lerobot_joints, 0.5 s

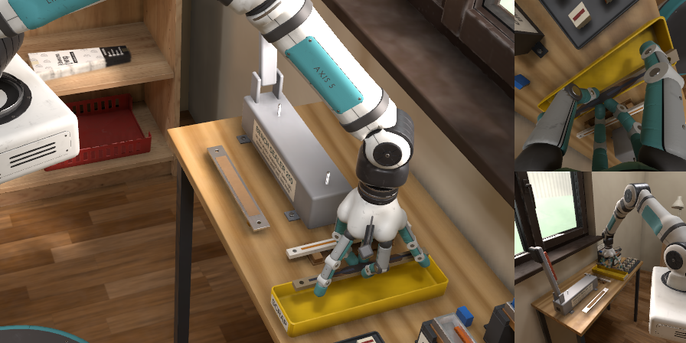R joints 46 49 86 0 44 -122, 482 -436 81, 0 0 -100, 24 97 0, 14, tips 0 -16 146, 89 -29 145, 9 12 146, -9 11 146, -97 -31 142. Torso joints 679. Base. Camera -294 -1063 1051, 50 59 -63, 80 -60 7
{"j1.pos": 46.0, "j2.pos": 49.5, "j3.pos": 86.1, "j4.pos": 0.1, "j5.pos": 44.1, "j6.pos": -122.1, "grip.pos": 9, "thumb_x.pos": 0.0, "thumb_y.pos": -16.1, "thumb_z.pos": 146.5, "index_x.pos": 89.4, "index_y.pos": -28.7, "index_z.pos": 144.9, "middle_x.pos": 8.5, "middle_y.pos": 11.5, "middle_z.pos": 146.2, "ring_x.pos": -8.7, "ring_y.pos": 11.1, "ring_z.pos": 146.0, "little_x.pos": -96.9, "little_y.pos": -31.4, "little_z.pos": 142.1, "t1.pos": 678.7, "forward.pos": 0.0, "left.pos": 0.0, "turn_left.pos": 0.0}

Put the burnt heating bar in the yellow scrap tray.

{"j1.pos": 45.9, "j2.pos": 52.3, "j3.pos": 84.8, "j4.pos": 0.1, "j5.pos": 42.7, "j6.pos": -121.5, "grip.pos": 0, "thumb_x.pos": 0.0, "thumb_y.pos": -7.2, "thumb_z.pos": 141.9, "index_x.pos": 89.8, "index_y.pos": -29.0, "index_z.pos": 144.9, "middle_x.pos": 8.3, "middle_y.pos": 5.5, "middle_z.pos": 143.8, "ring_x.pos": -8.1, "ring_y.pos": 4.5, "ring_z.pos": 143.0, "little_x.pos": -99.3, "little_y.pos": -32.2, "little_z.pos": 140.3, "t1.pos": 678.7, "forward.pos": -0.1, "left.pos": 0.2, "turn_left.pos": 0.0}
